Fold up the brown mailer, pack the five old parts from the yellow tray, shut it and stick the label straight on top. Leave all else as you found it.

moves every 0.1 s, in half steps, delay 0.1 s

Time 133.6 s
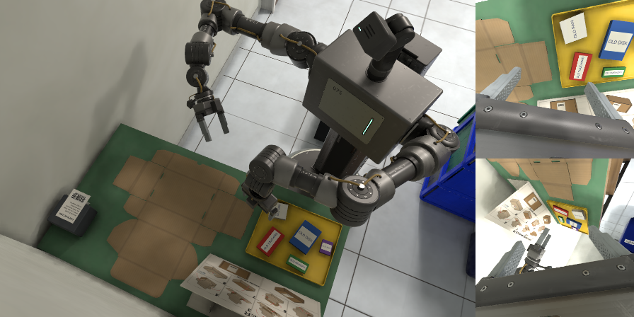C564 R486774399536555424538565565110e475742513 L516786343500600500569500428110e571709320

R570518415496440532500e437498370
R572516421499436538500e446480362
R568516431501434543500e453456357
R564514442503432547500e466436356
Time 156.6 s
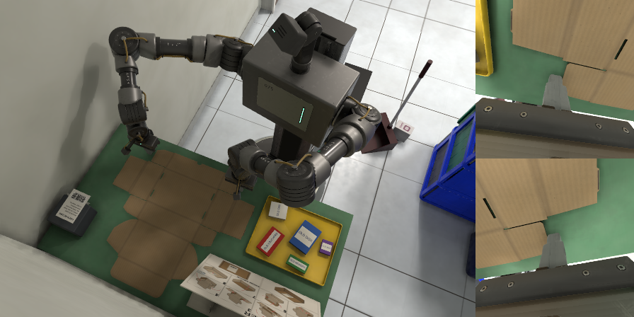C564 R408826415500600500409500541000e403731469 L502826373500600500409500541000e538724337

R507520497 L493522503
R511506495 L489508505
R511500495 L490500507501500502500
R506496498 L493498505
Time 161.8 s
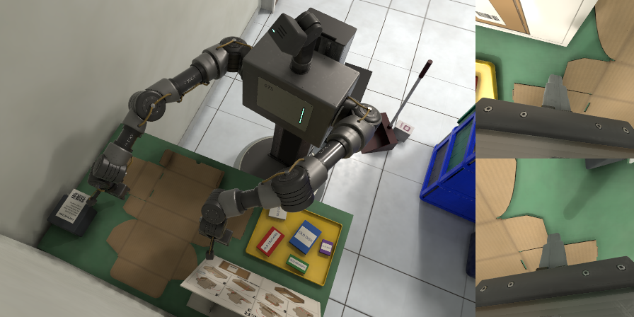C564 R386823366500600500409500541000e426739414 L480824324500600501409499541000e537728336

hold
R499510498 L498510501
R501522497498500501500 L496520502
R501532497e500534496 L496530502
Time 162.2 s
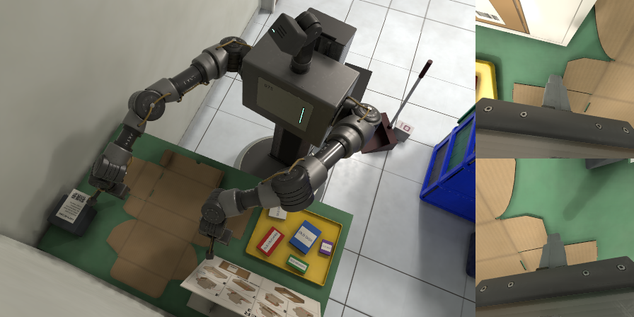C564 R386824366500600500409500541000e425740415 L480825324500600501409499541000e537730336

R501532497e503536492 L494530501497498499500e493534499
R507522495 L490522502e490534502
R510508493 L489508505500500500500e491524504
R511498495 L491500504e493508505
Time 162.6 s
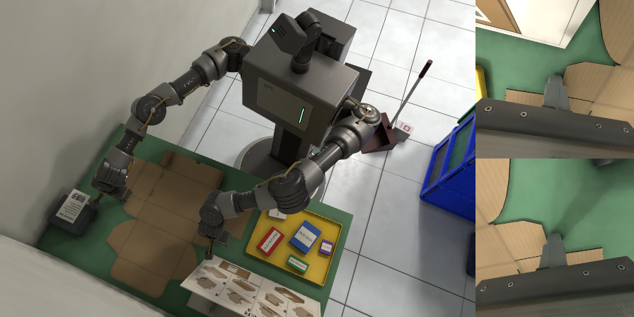C564 R387830365500600500409500541000e426745413 L478829324500600500408500540000e535735337

R506496498 L494498502
R506488498 L495488504
R507478497 L493478505
R511468495 L492468506
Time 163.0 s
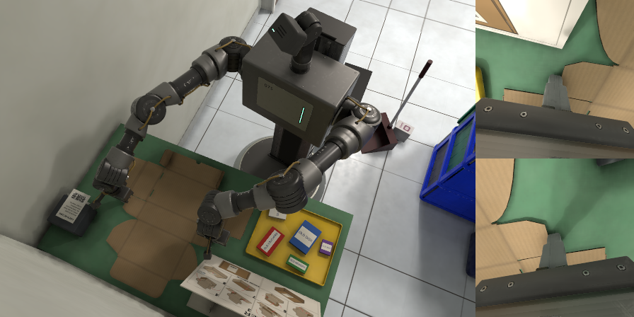C564 R387828365499600500409500541000e425743414 L478828324501600500409501540000e535734337

R515464494 L488464507
R520462491 L482460510
R519466489 L481466511
R502494499 L498492501
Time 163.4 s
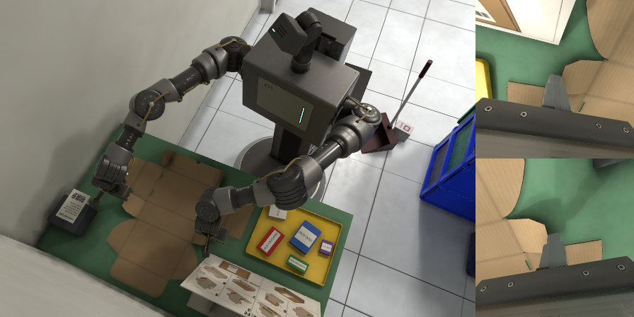C564 R389821364499600500409499541000e426738415 L476821325501600500409501540000e533730340

R482526508 L518526492
R476550510 L521550489
R486550504 L512550493
R500532500 L500530500
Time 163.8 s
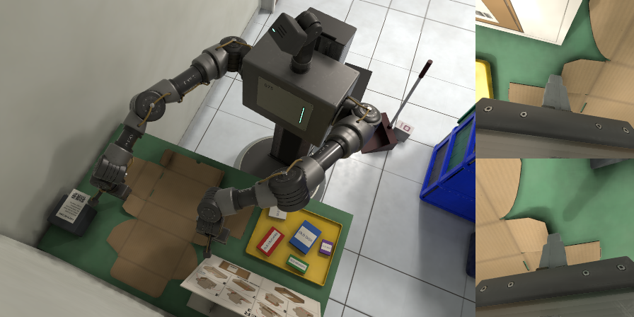C564 R387826365500600500409500541000e426744414 L479827324500600500409500541000e536734336

R508508499 L493508505
R511484495 L490486507
R511470495 L492470506
R518458490 L484458509
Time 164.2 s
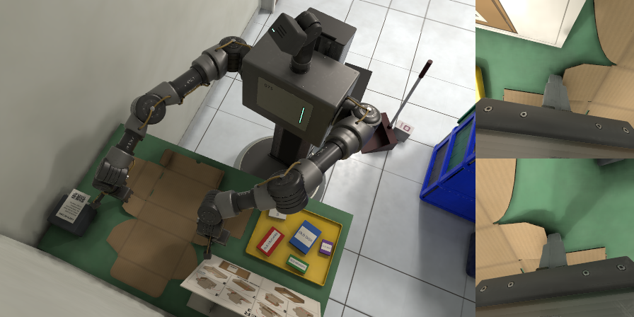C564 R388827365500600500409500541000e425742414 L477827325500600500409500541000e534734337

R528454488 L475452513
R541456480 L459456520
R555464476 L444462527
R565474469498500496500 L433472531502500504500
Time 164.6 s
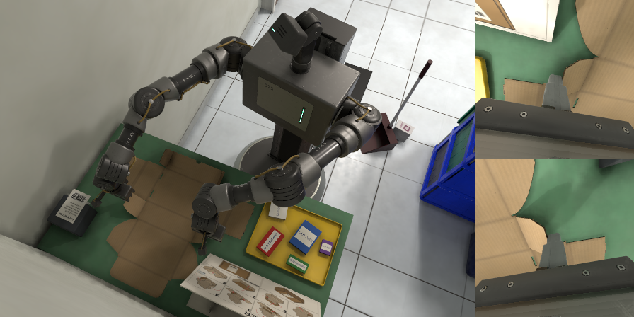C564 R394818362499600499409499541000e426735415 L472818327500600500408500540000e529730345

R566484467497500493500 L431484532502500506500
R566494467494500487500 L430494530506500513500
R567504469492500482500 L433506531508500518500
R564524472491500480500 L440526528509500520500
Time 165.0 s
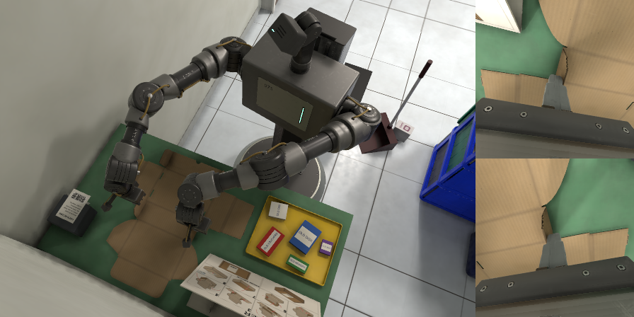C564 R407815356505600497409506541000e426733415 L458815333494600503409494540000e521735355

R552542475491500480500 L449542524509500520500
R536552482493500483500 L461550517507500517500
R521550489495500489500 L475550509505500511500
R513538494 L487540506
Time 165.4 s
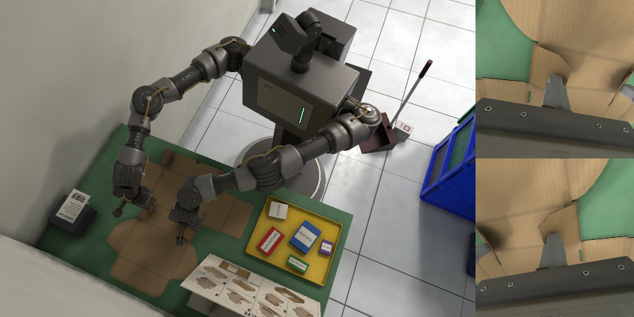C564 R417824352518598492410519540000e425741414 L449824338483598508410481540000e520743354

R506522498 L494522502
R503496501 L498494501
R501472502501500502500 L501472502499500498500
R500440500502500504500 L503442501498500496500
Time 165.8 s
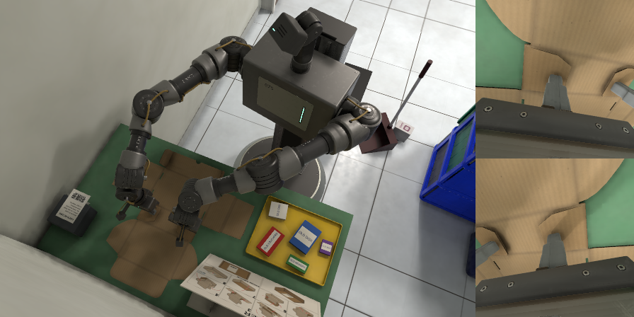C564 R418826351518598491411520540000e425741415 L448826338481598508411480540000e520744355

R502416506502502506500 L506418504498498494500
R511406519506508508500e500426520 L523410512496492491500
R514414533507514510500e496420530 L537416521497486488500
R514434531506514508500e498432529 L537438521497484488500
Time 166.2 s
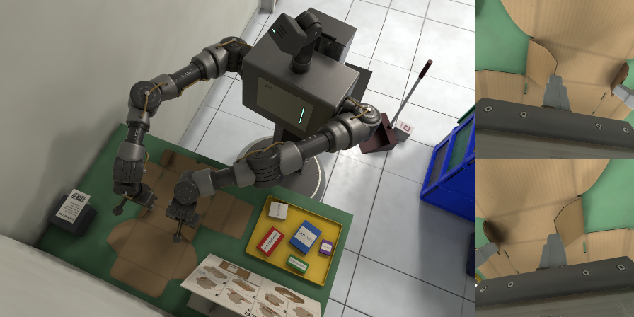C564 R419810354513599493411515544000e425727419 L450810340486599506408485537000e521731356

R510458524505512507500 L529460516499488492500
R507480512 L515480509
R502494504
hold
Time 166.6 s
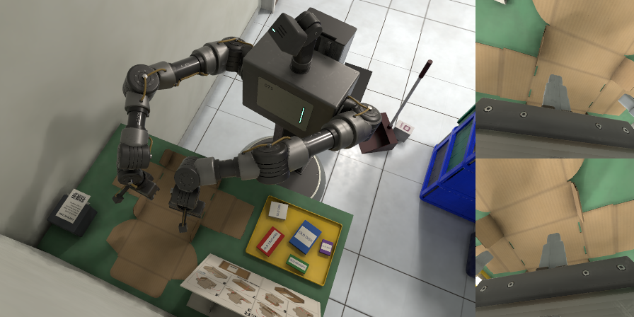C564 R421802358509599495414510550000e424721422 L455803343490599504405489531000e523726355

hold
hold
L508500488502486499500
L514498472504470498500
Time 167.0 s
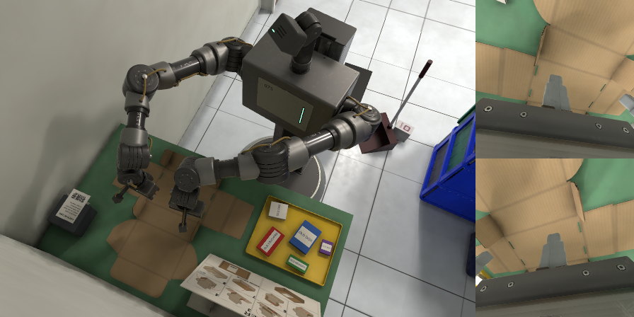C564 R420802358509599495414510550000e424721422 L455803342490599504405489530000e523726355

L524496450504446500500
L532494434506428499500e533498451
L539494424509418500500e538496446
L538494427509418500500e538498451
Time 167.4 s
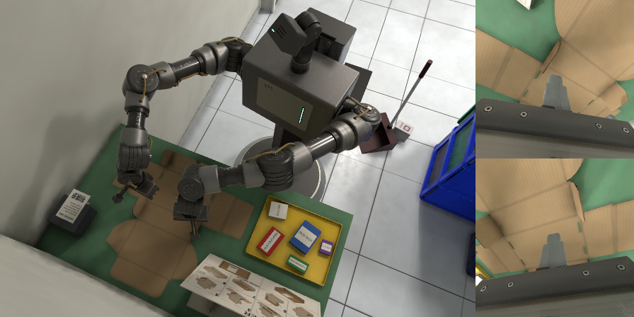C564 R420802358509599495414510550000e424721422 L460802332489599504401489489000e529726346

L530496443507434501500e530498463
L520496461504454500500e517496479
L511498480504478498500
L504498494502492499500
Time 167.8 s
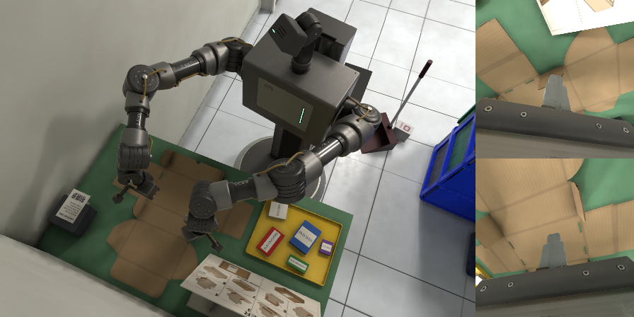C564 R420802358509599495414510550000e424721422 L466801321487599503414490450000e533726341

L500500500
hold
hold
B500500495
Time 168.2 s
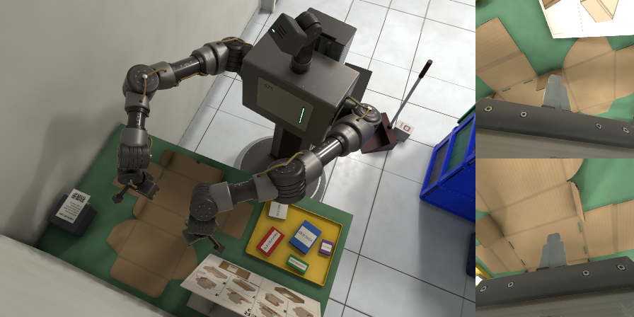C564 R420802358509599495414510550000e424721422 L466801321487599504415491448000e533726341

B500500481
R499500503 L499500503 B500500463
B500500451
R496500506 L496498506 B499500450
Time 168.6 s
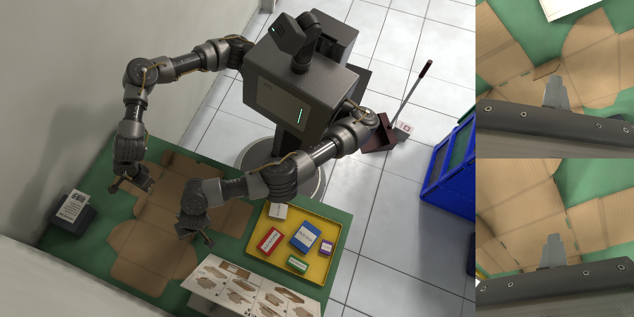C564 R412802371508599495419510558000e422721434 L454802330487599505410491457000e523726344

B499500459
B500500477
L504500494
R503500492 L503502492
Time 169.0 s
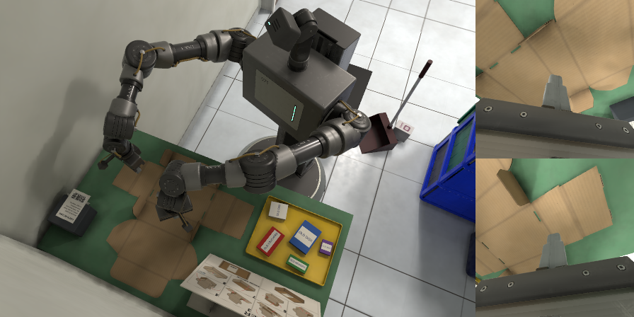C564 R406802384508599493424510564000e421721446 L444801339488599506407491464000e514726348

R502500495
hold
hold
hold
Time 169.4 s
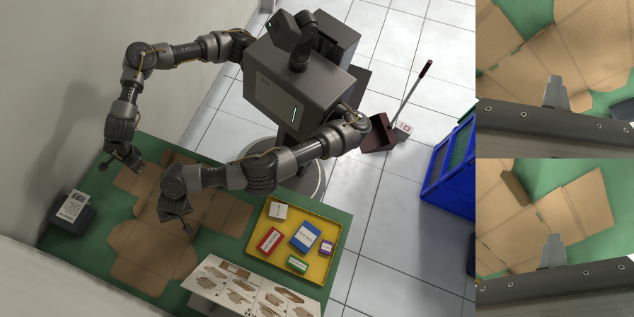C564 R406802383508599494424510564000e421721445 L445801339488599506407491464000e514726347

hold
hold
hold
R504500500500500500540 L500502500500498500540
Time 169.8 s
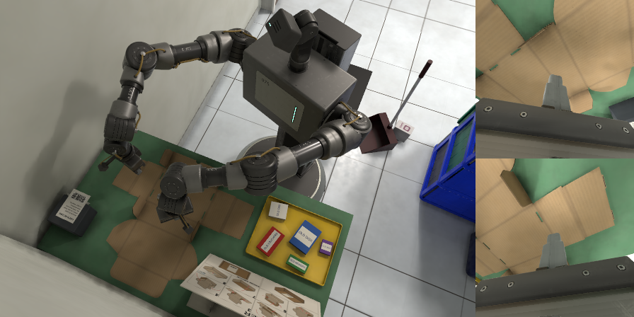C564 R406802383508599494424510564000e421721445 L445801339488599506407491464000e514726347

R520502496500504500540 L502516499503486501540
R542508491502510499540e502496499 L502536499505472502540
R573514483504516498540e507492491 L503566497510450502540
R600520478506524498540 L504584494512434502540
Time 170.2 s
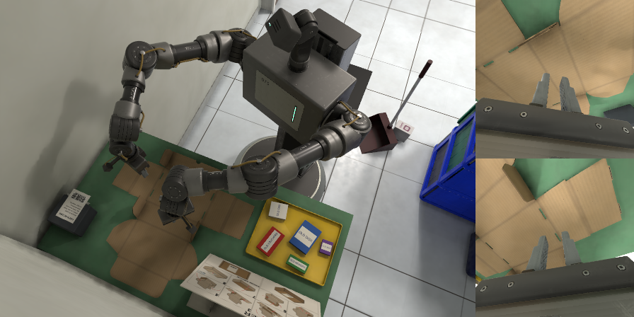C564 R414804381508600494428510568040e421721445 L445808339486599507416491447034e516731343

R609528481506540498540 L511590491516426502540
R602538488507554497540e506522478 L517582488516428502534
R588544497507568497532e505520481 L519566489514440503500
R576544504506574498500e499528487 L515550494510458502500
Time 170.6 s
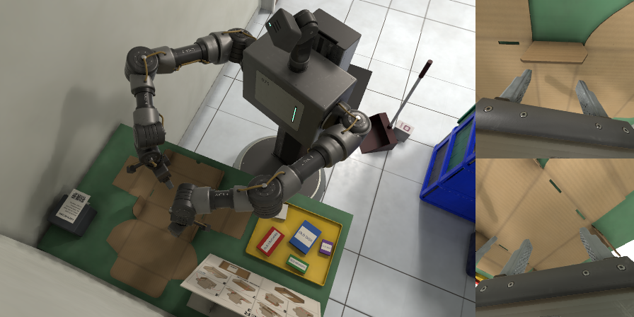C564 R434811379508600496456507589097e423724440 L448825337481598509451498413082e521746334

R574544520504578500500e492532497 L509538496505478502500
R577542536503578503500e493530499 L504532500
R582538547502578506500e501514493 L503528501
R581538550502576506500e508512483
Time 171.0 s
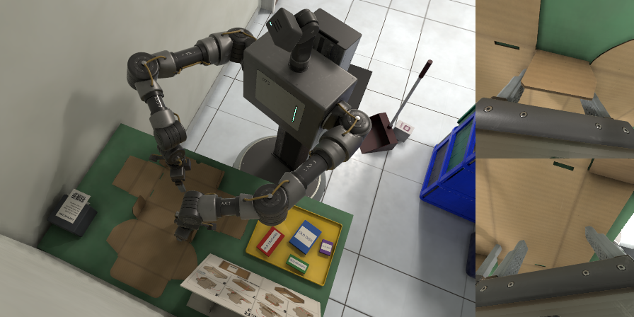C564 R451819386503600495509505600100e422729439 L449828336478597509460500408082e523749331

R566530541502560506500e509510481
R546522530502544504500e506512484
R522512515501524502500e506506489
hold
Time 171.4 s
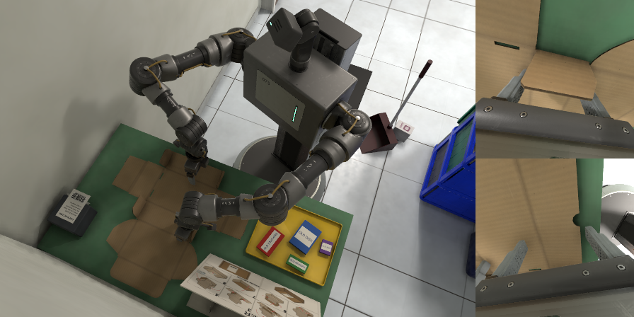C564 R461824393498600495540505591100e423731436 L449828336478597510460500408082e523749331

R499502498 L501528502
hold
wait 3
R494502496
hold
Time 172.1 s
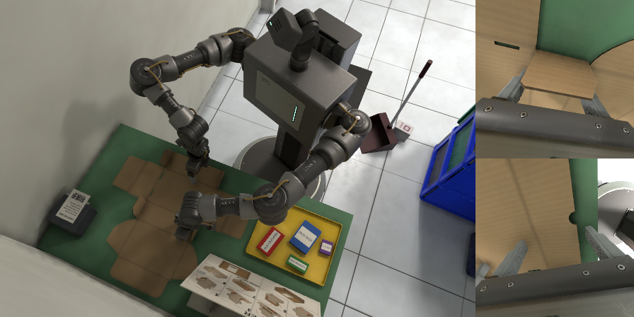C564 R461824393498600496540505591100e423731436 L449828336479597509460500408082e523749331

hold
hold
R498512494
R497520493
R497526493
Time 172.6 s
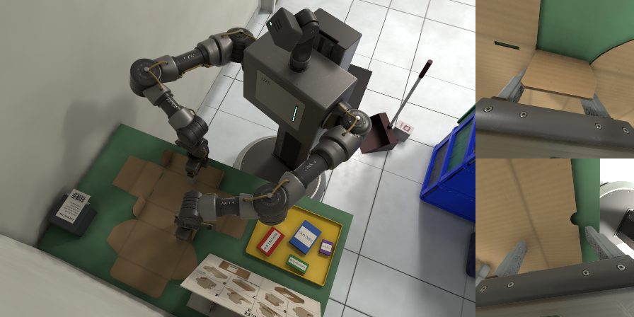C564 R461826392498600496540505591100e423733435 L449828336479597509460500408082e523749331

R496526491
R494520487
R492508482
R489502481
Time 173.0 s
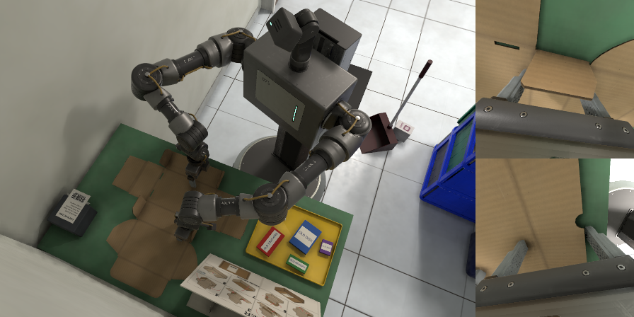C564 R460829390498600496540504591100e424736434 L449828336479597509460500408082e523749331

R492498486499500498500
R493488488498502496500
R492476486497500493500
R490466482495500489500
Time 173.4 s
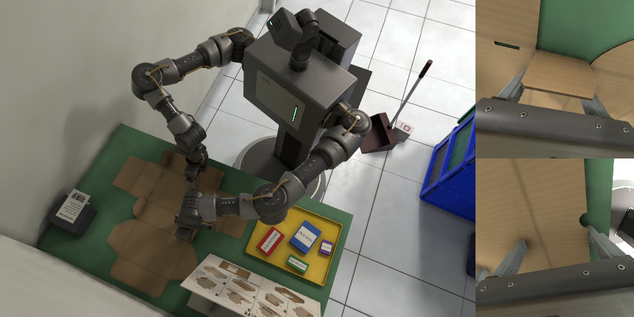C564 R460826389501600496541503591101e423734435 L449828336479597509460500408082e523749332

R488460477496500486500
R482458469496500486500
R480460465497500488500
R492478491
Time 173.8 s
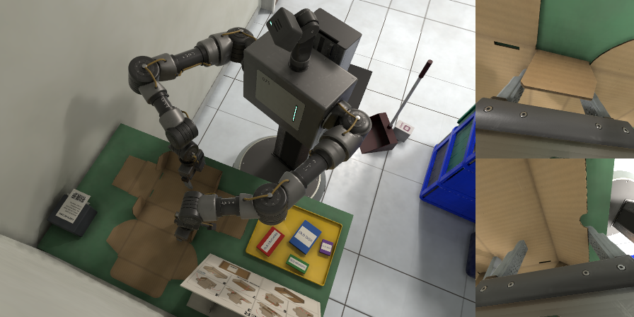C564 R458818385510599495541501591101e422731439 L449828336478597509460500408082e523749331

R507502521498500501500
R513532536500500509500e497506503
R513550529502500514500
R507554517503500516500
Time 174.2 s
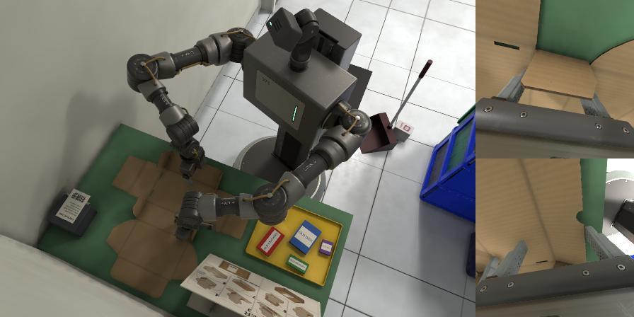C564 R460822390505600495541503591100e421732439 L449828336479597509460500408082e523749331

R502546506504500514500
R498528501
R497512499502500504500
hold
